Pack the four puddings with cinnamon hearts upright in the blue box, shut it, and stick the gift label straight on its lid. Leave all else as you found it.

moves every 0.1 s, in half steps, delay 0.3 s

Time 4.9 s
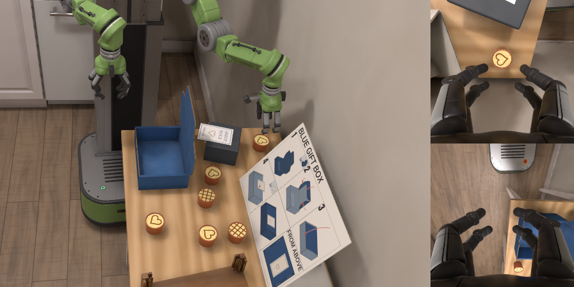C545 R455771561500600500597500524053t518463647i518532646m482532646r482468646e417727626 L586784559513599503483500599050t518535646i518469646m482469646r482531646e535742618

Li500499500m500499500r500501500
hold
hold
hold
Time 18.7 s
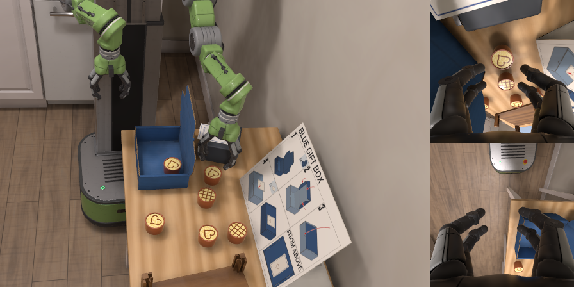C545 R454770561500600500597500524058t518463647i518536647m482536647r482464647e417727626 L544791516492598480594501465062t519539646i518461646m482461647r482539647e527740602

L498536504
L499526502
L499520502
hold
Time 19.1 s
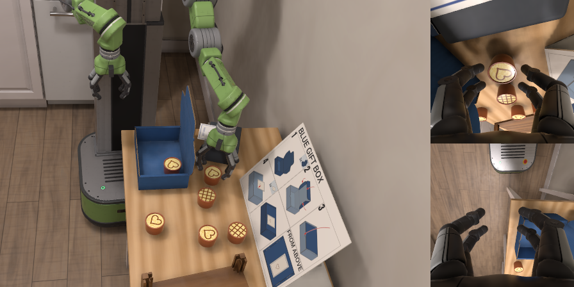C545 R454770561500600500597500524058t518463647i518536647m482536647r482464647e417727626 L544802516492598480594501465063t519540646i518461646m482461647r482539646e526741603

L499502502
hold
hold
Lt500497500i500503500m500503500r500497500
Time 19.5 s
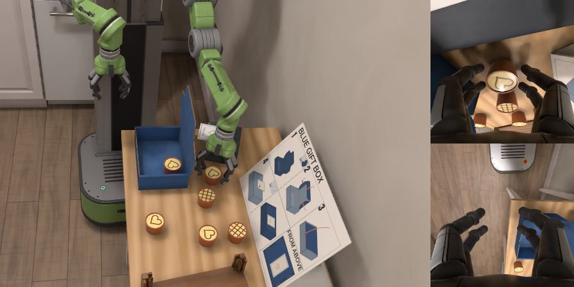C545 R454770561500600500597500524058t518463647i518536647m482536647r482464647e417727626 L544806516492598479594500465063t519540646i518461646m482461647r482539646e526741603

Lt500492500i500508500m500508500r500492500
Lt500488500i500512500m500512500r500488500
Lt500488500i500512500m500512500r500488500
Lt500498500i500504500m500504500r500496500
Lt500497499i500507498m500508498r500492498
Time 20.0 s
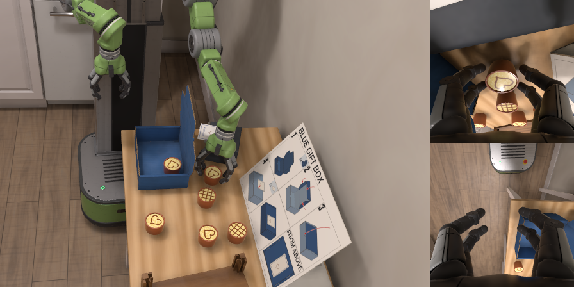C545 R454770561500600500597500524058t518463647i518536647m482536647r482464647e417727626 L544806516492598479594500465049t519532646i518467646m482467647r482533647e526741603

Lt500493498i500512497m500514496r500487496
Li500511497
Lm500512497
hold
L499496502
L499484502
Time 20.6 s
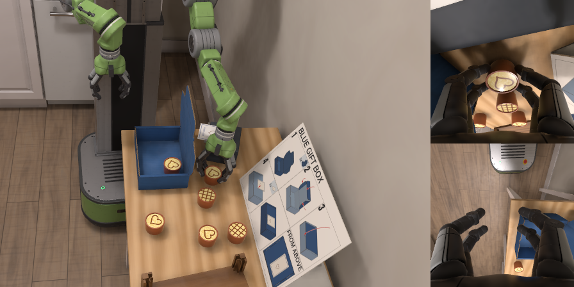C545 R454770561500600500597500524058t518463647i518536647m482536647r482464647e417727626 L544806516492598479594500465039t519528646i518472646m482471646r482529646e526741603

L499466502
L500440496500498500500
L504418486500494500500
L509400465500484500500
L510394441502472501500
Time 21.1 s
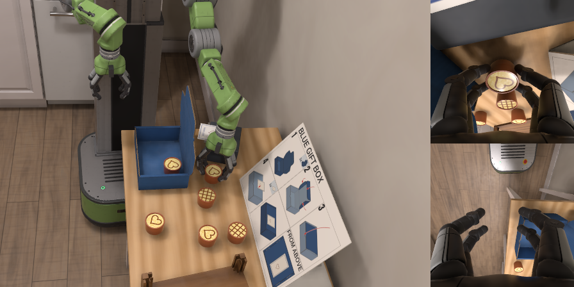C545 R454770561500600500597500524058t518463647i518536647m482536647r482464647e417727626 L544801516492598479594500466039t519528646i518472646m482471646r482529646e526741603

L508394421502460501500
L499400412500454500500
L479408412500448500500
L457414418500442500500
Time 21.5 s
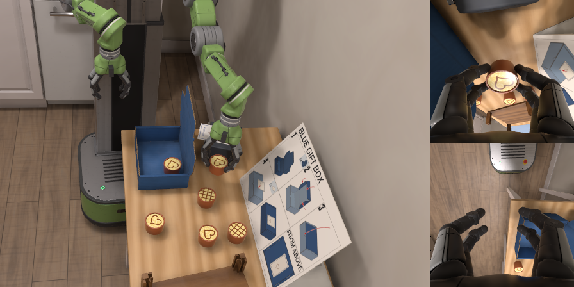C545 R454770561500600500597500524058t518463647i518536647m482536647r482464647e417727626 L546780507495598479598501481039t519528646i518472646m482471646r482529646e528729591

L430428435500438500500
L409444454499438497500
L396466479499436497500
L392484503499436497500
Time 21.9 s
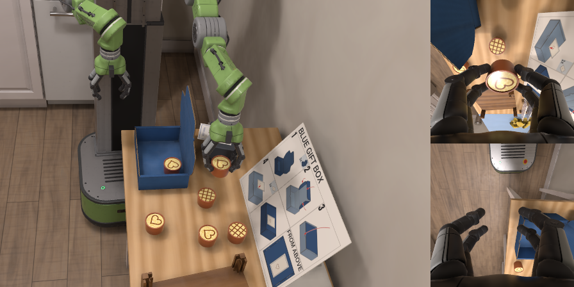C545 R455770561500600500597500524058t518463647i518536647m482536647r482464647e417727626 L541762488504598479598501521039t519528646i518472646m482471646r482529646e524708576

L396508533500434500500e435514509
L406528560500432500500e444548524
Re502502496 L428546586501432498500e454568545
L446556603501434498500
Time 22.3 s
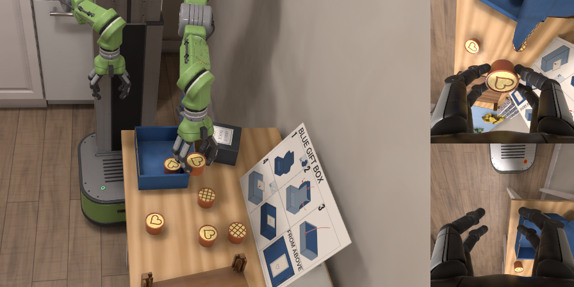C545 R454770561500600500597500524058t518463647i518536647m482536647r482464647e417727626 L519756484514598483577499563039t519528646i518472646m482471646r482529646e509703573

L468562613500440500500
L487562619500444500500
L502560621502446501500
L508560617501448503500
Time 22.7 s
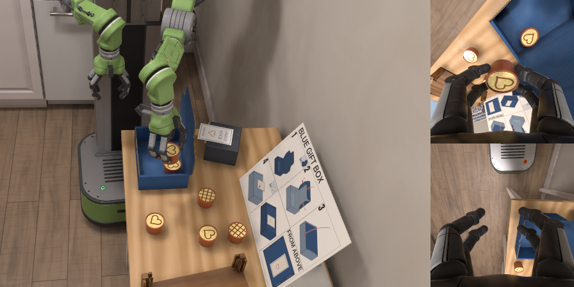C545 R454770561500600500597500524058t518463647i518536647m482536647r482464647e417727626 L504767502522597492538500592039t519528646i518472646m482471646r482529646e502719586

L512554603501456503500
L512544588502464501500
L510530563503474499500
L505520539502484501500
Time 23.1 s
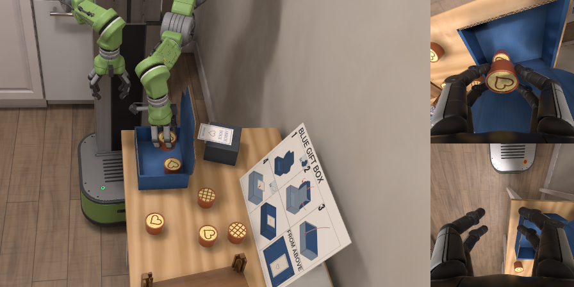C545 R454770561500600500597500524058t518463647i518536647m482536647r482464647e417727626 L504779527522597499500501600039t519528646i518472646m482471646r482529646e504732605

L503508519502492501500
hold
hold
hold
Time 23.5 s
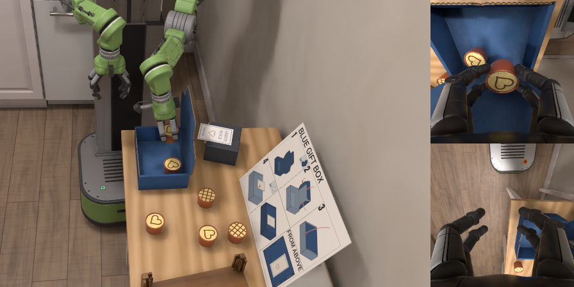C545 R454770561500600500597500524058t518463647i518536647m482536647r482464647e417727626 L505785539522598503484501599039t519528646i518472646m482471646r482529646e505735612

hold
L503514503
L505532504
L505550504
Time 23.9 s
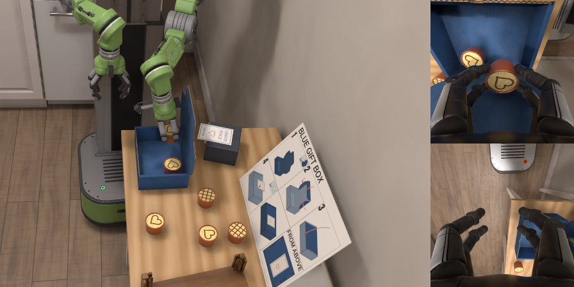C545 R454770561500600500597500524058t518463647i518536647m482536647r482464647e417727626 L505785539522597504483500599039t519528646i518472646m482471646r482529646e505735612

L505560502
L505560502
L503552503
L501538503
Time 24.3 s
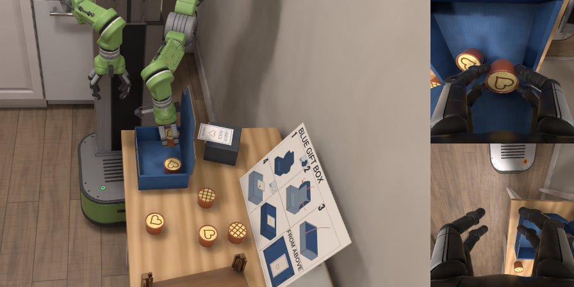C545 R454770561500600500597500524058t518463647i518536647m482536647r482464647e417727626 L506794539522597504483500599039t519528646i518472646m482471646r482529646e506738613

L499524502
L499508502
hold
hold
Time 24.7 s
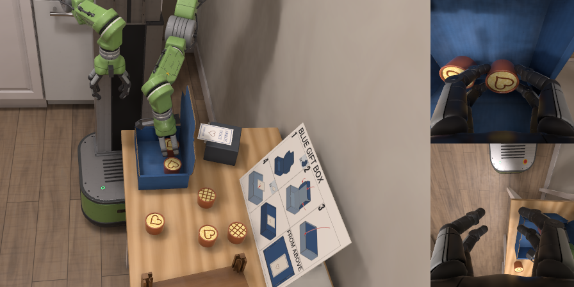C545 R454770561500600500597500524058t518463647i518536647m482536647r482464647e417727626 L507804539522597504483500599039t519528646i518472646m482471646r482529646e506740613

hold
Rt500498500i500503500m500503500r500497500 L501500503t500497499i500505499m500506499r500494499
Lt500499500i500501500m500501500r500499500
Rt500498500 Lt500501500i500499500m500499500r500501500
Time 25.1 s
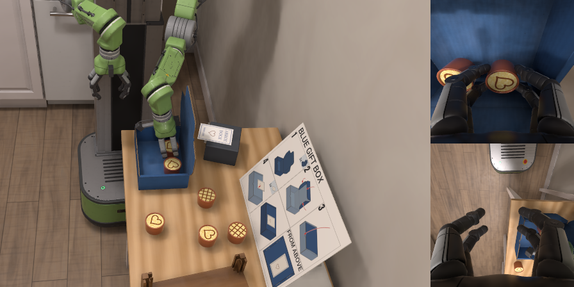C545 R454770561500600500597500524058t518463647i518536647m482536647r482464647e417727626 L507805539522597504483500599039t519528646i518472646m482471646r482529646e506741613

Lt500502500i500498500m500498500r500501500
Lt500502500i500498500m500498500r500502500
Lt500503500i500497500m500497500r500503500
hold
Lr500501500
L499498502
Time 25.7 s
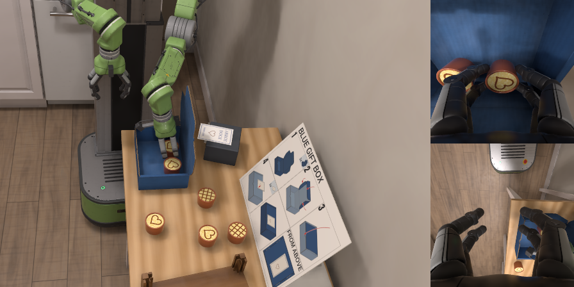C545 R454770561500600500597500524062t518461647i518539647m482539647r482461647e417727626 L507805539522597504483500599046t519531646i518469646m482468646r482533646e506741613

hold
L499490502
L499474502m500499500
L499452502t500501500i500499500
L499432502
L493412497500510500500t500501500i500498500e495484491
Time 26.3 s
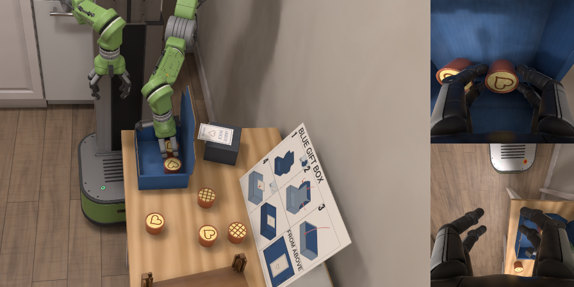C545 R454770561500600500597500524062t518461647i518539647m482539647r482461647e417727626 L507804539522597504483500599048t519532646i518468646m482466646r482533646e506740613

L480394491499524497500r500501500
R496498498 L469384486498542495500
R491492490 L460376481497558492500
R481484474496500498500 L464376478498572490500
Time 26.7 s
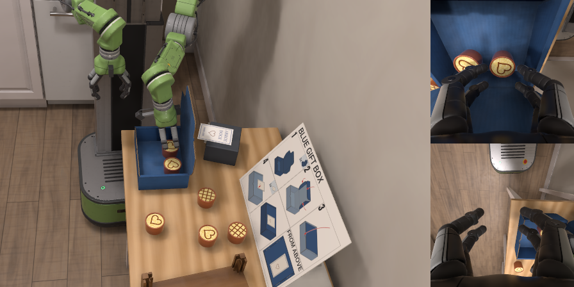C545 R454770561500600500597500524062t518461647i518539647m482539647r482461647e417727626 L506788538522597501489501599050t519533646i518467646m482466646r482533646e505737613

R469474456494500499500e510504476 L475376478498580488500
R457464438494500499500e513506460 L493382482498582488500
R450456424492500499500 L513392486497582488500
R447450416492500499500 L533408490497582488500
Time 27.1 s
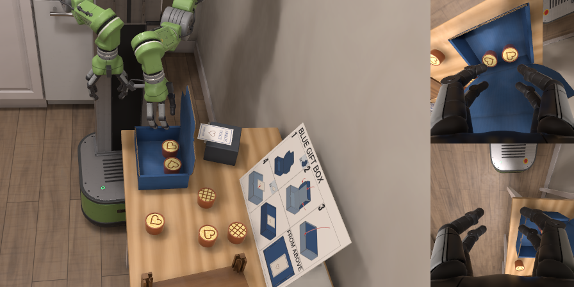C545 R451768557501600499597500524062t518461647i518539647m482539647r482461647e418727623 L498762534526596488534503594051t519533646i518466646m482466646r482534646e501729610

R445450415492500499500 L549424493499582487500
R444450414491500500500 L564442498497584486500
R444450414491500500500 L576460500496584483500
R447452422491500500500 L587478501497582481500
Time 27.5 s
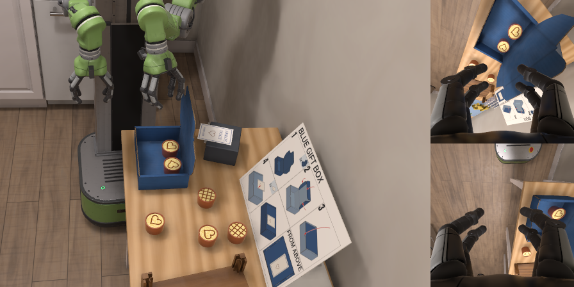C545 R441759540502600494597499524062t518461647i518539647m482539647r482461647e420723611 L502740530521593471582499557051t519533646i518466646m482466646r482534646e503727609

R453460432492500499500 L595490502498582480500
R465470450494500499500 L601498505496582479500
R479480469 L604506506497580477500
R489488484496500500500 L604510506496580474500
